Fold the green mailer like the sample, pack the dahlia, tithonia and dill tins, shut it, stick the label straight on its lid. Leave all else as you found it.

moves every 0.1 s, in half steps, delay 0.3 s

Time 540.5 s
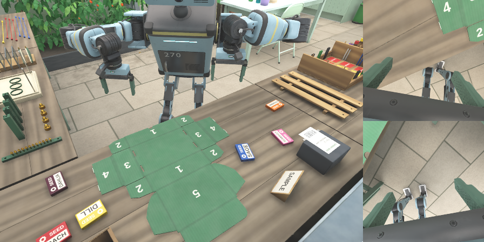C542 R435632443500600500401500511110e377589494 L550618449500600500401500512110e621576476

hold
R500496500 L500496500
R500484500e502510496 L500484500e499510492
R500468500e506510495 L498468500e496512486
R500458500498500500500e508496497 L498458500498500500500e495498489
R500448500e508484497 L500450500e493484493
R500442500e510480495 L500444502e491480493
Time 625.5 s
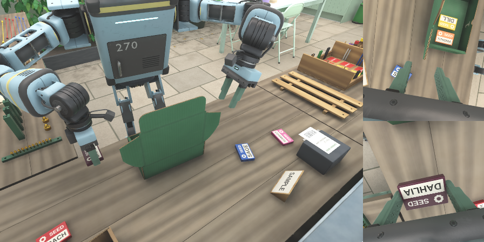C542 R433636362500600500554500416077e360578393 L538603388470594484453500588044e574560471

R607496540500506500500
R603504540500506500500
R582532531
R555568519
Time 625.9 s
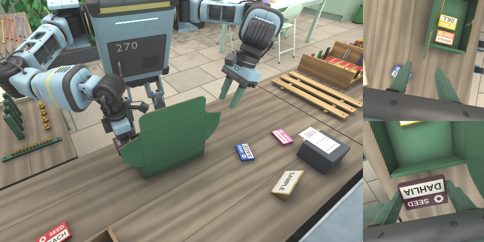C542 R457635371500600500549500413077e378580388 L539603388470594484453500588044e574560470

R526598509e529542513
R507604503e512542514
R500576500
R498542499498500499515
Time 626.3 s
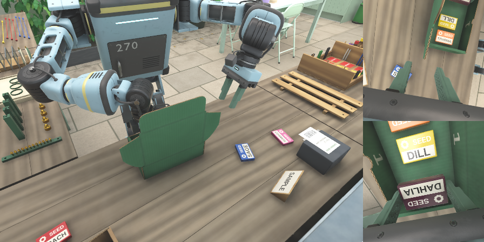C542 R473645377500600500547500412077e396585389 L539603388470594484453500588044e574560470

R498516499
hold
hold
hold
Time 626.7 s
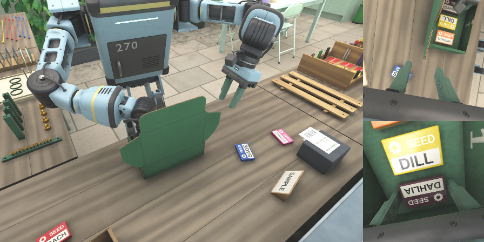C542 R473659377500600500547500412091e398592391 L539603388470594484453500588044e574560471

hold
R500492500
R500448500
R498400499
R489380495504500495500
R475384492507500490492e456448485
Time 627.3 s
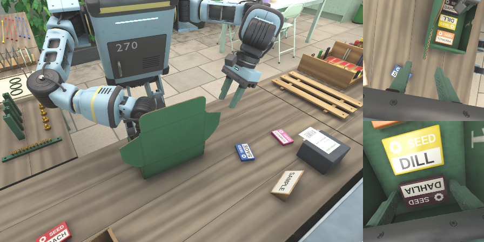C542 R473658377500600500547500412092e397592391 L539603388470594484453500588044e574560471

R455392483508500486500e433452488
R437400475510500482479e419462496
R428408469512500483500e416468503
R432412462509500484487
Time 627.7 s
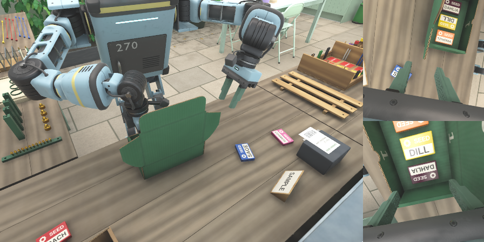C542 R469632376506600502547499412084e391582388 L539603388469594484453500588044e574560471

R456428435509500484500
R482444410511500485487
R504464399509500484500
R514478402506500485500
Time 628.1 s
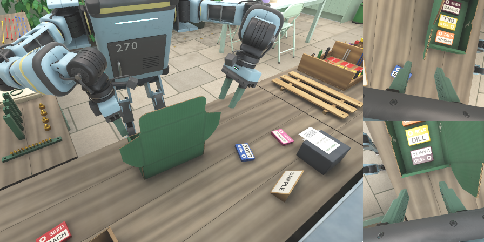C542 R454610365520597510547499411057e373573388 L538603388470594484453500588044e574560470

R514488428505500489500
R506496470
R502500494
hold
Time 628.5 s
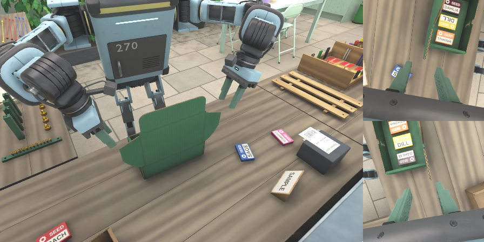C542 R455604345530594516547500412044e382570387 L539603388470594484453500588044e574560470

R502502501499500502493 L500500500500500500493
R507518503498500504500 L494516498498500506500
R517542507498500506493 L484542497492500514493
R521558511497500507500e511518500 L477558497489500519500
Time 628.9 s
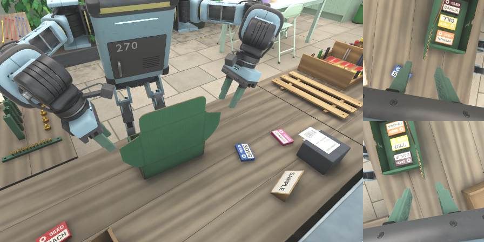C542 R455604344531594516547500412042e383570386 L539603388470594484453500588043e574560470

R522560514496500509482e513516501 L477560497489500519482
R515544511495502507500 L483544499492498514500
R506520507497506501484 L490520502497494507484
R495502511500522500500 L492502509499480502500
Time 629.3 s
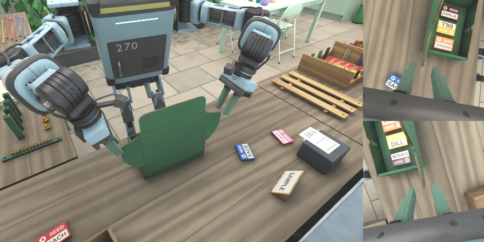C542 R459615347525596514547500412016e385573387 L534614387458588478453500588016e576569473

R492500518500540500500 L486498518500460500500
R493500527500554500500 L482498523499446502500e523482538
R495500533500562500500 L476500525499440502500
R499500532500564500500 L472500520501438503500
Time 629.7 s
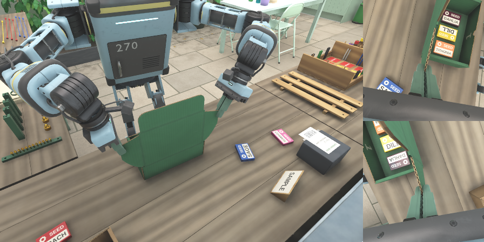C542 R460618349526596510536500407002e384575387 L533617388459587472443500582002e577571476

R502500531500564500500e479496504 L469500517501436503500e498506499
R506500531500564500500 L468500512502436501500e491512485
R512500532500566500500 L466500507502436501500
R517500531500568500500 L465500505502434501500
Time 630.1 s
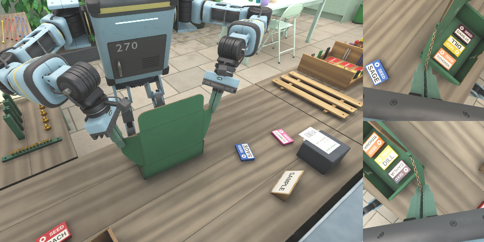C542 R459618356527596495484500401002e373577389 L527616393479586454410501543002e581568482

R520500528500568500500 L463502499502432501500
R523500527498566499500 L465502496500434500500
R524502526495562496500 L465504496496438500500e451502433
R520508528490554493500 L468508499488446497500e451504442
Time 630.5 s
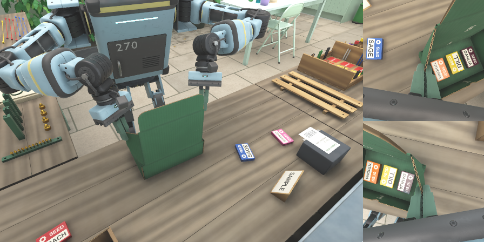C542 R461617362523596484443500418002e374576389 L521616395501586450400501499002e577569476

R511514531480540487500 L470514509480460491500
R502522531470524483500 L473522517469474486500
R491534531461510479500 L478534525461488483500
R487536529458502477500e459536515 L481536529459498480500e480540487
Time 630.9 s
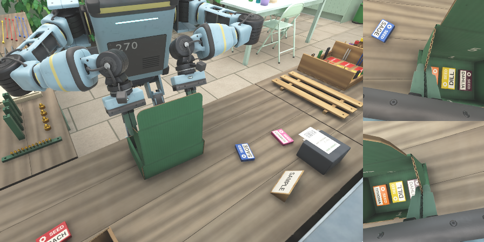C542 R465618368517594470413500451002e379578388 L514617395525583449410501456002e567570463

R487540525459500480500e464538517 L484538526459502478500e476540485
R489538519461498483500 L487536520463504480500e475540487
R490534513465494489500 L491530516470506483500e480532491
R492526508474492495514 L494522513480508487500e487522494
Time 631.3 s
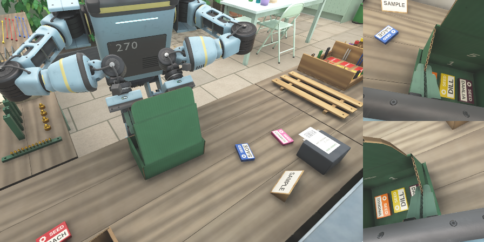C542 R463625375529577443409503458002e372585391 L510624400541559431414498448002e561577458

R492516503 L495510507e494510498
R493510501495498502500 L497504501498502499500e498502499
R489508504
R486514512504498506500
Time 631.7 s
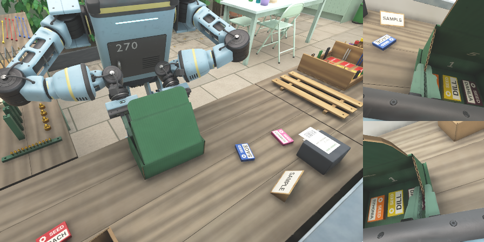C542 R461631378537561430411502454014e366593394 L508630403544539419412499452002e557584456

R486512513515500511500
R479508508526500516500
R458504491537500520500
R438496471544502524500
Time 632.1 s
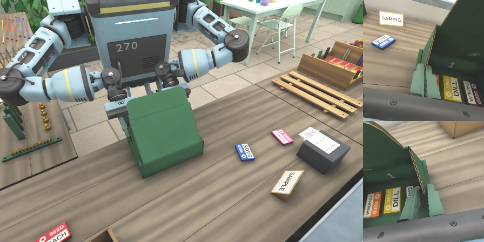C542 R458633380536563431412500453016e365593395 L508630403544539419412499452002e557584456

R427486457552502527500e456454505
R434468456547492527500e468456504
R463438469526468525500
R494416484508446521509
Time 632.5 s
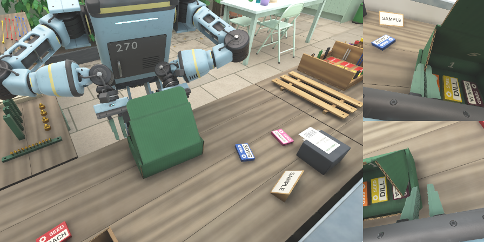C542 R448633376524585452411499454016e359586395 L508630403544539419412499452002e557584456

R511408494500438520500
R521408502498436519514
R528410510500436520500
R537416516500436520515
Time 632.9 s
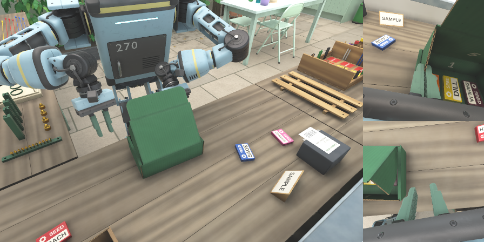C542 R441619370518595473428493431025e355576395 L508630403544539419412499452002e556584456

R553430519498438519500e566454478
R569448517499438517513
R582476512499436517500
R593498507498436519500
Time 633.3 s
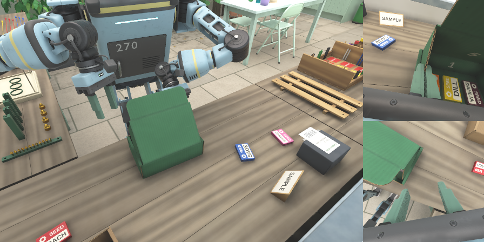C542 R450598373515597481477485404053e368564389 L508630403544539419412499452002e556584456

R595508506498438519500
R595510508497442516500
R595510508498458510500
R583508505499478506500e584490512
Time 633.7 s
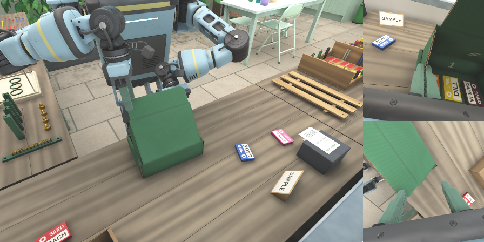C542 R470595375509599487526485405066e390560386 L508630403544539419412499452002e556584455

R547506503499492502500e544490508
hold
hold
R498500499500500500500
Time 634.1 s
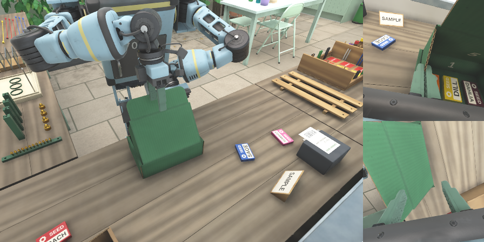C542 R486597377506599488546486412066e407558388 L508630403544539419412499452002e556584455

hold
hold
R486510518
R475520533
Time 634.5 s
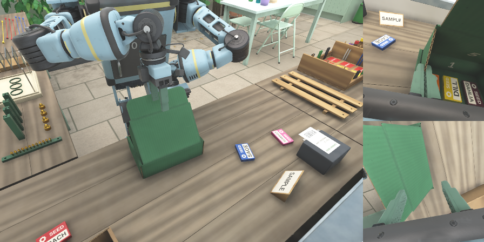C542 R486597376506599488546486412066e407558388 L508630403544539419412499452002e557584456

R476522531
R484520526
R487522525
R487528525
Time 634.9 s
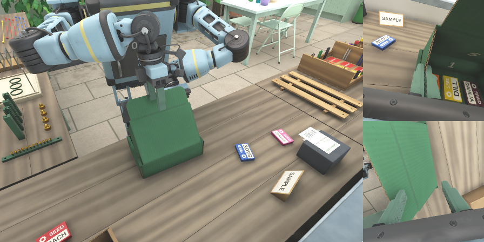C542 R483600381507599488546486412066e404560387 L508630403544539419412499452002e557584456

R489534521 L500500500
R491540516
R494544508
R498544504
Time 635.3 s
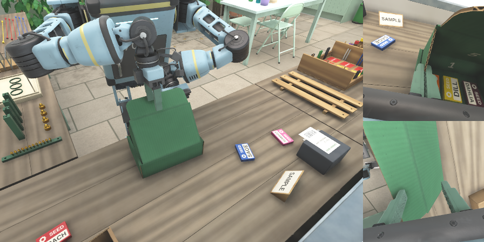C542 R480605386507599488546486412065e401563387 L508630403544538419412499452002e556584456

R502538496
R503536493
R503534493
R503532493498500499489
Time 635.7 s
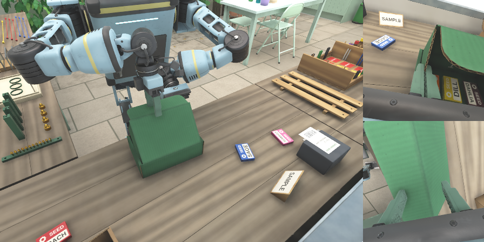C542 R479612388506599488546486412065e399567387 L508630403544538419412499452002e556585455

R504530491
R505524489498500499479
R506518487489500495500
R506514487479500489468e487500499
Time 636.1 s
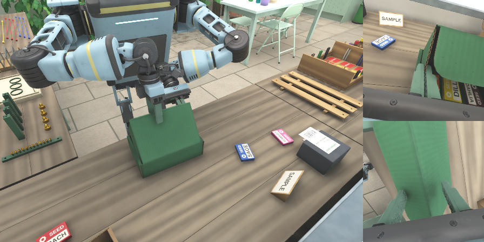C542 R480618387507599488546486412066e400571387 L508630403544539419412499452002e557584456

R508508486470500483500e481498498
R507506488470500483490
R504506495481498489490
L499500502500502500514
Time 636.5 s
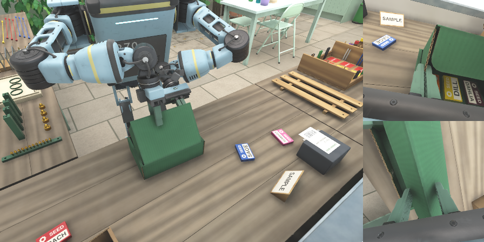C542 R481621384512597477545475414037e398572387 L508630403544539419412499452002e556584455

R500506500498500499497 L498500504
L496502509500504500500
R500504500 L495508515
L497512518502500501500
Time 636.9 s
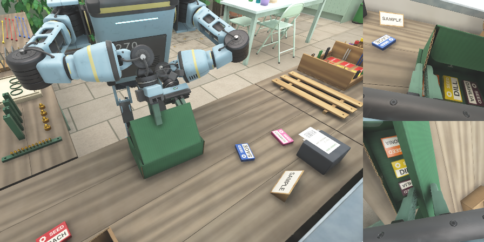C542 R481621383518592466543461419026e396572387 L508630403544539419412500452013e556584456

L496512520513500506500
L498508521525500513500
L523504527536500518500e544476534
R499506502498500499500 L550500535543500521500e571458557
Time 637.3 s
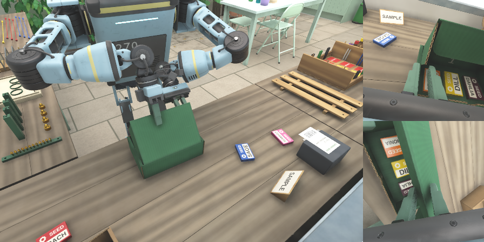C542 R481621383519592465543461419025e396572387 L507632407543541419412500453016e557586456

R493522510482500492500 L573490538550498526500e586442583
R487538520464500482500 L586482533551500522503e583438595
R485548524454500476500 L597484512537508494500e556446572
R487552520454500476500 L607498490523518466506e529462543
